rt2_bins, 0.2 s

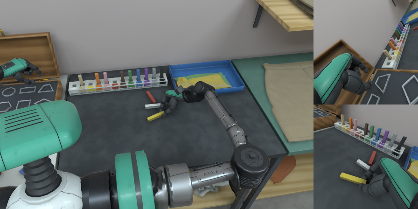R 515 -363 816, -15 48 -87, 95 32 1, 3, tips 16 32 125, 17 57 126, 7 45 64, -10 42 58, -22 42 53. L 695 143 926, 31 -36 -88, -58 67 -47, 12, tips 15 -28 125, 16 -67 126, 6 -43 74, -10 -40 66, -22 -39 59. Base. Camera -183 -200 1593, 69 -13 -72, -18 -98 1

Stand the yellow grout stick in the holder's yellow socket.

0 128 128 134 128 128 128 255 128 126 128 128 130 128 128 128 128 128 128 128 128 128 128 128 128 128 128 128 128 223 128 128 128 128 128 128 128 128 128 128 128 128 128 128 128 128 128 128
